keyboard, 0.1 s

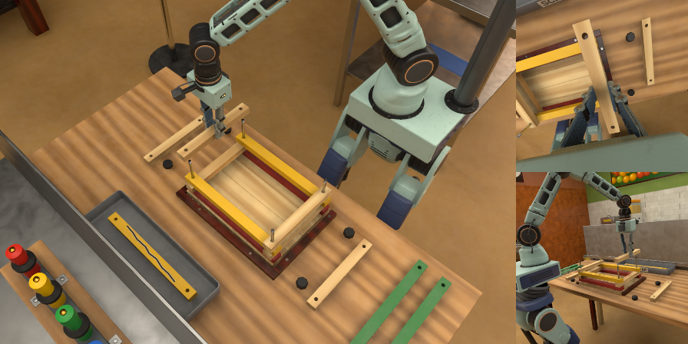R -124 945 821, -1 100 1, -72 -1 70, 27. Base. Camera 1154, -1 81 58, 100 1 0

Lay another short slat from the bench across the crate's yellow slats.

> f1 s2 x26
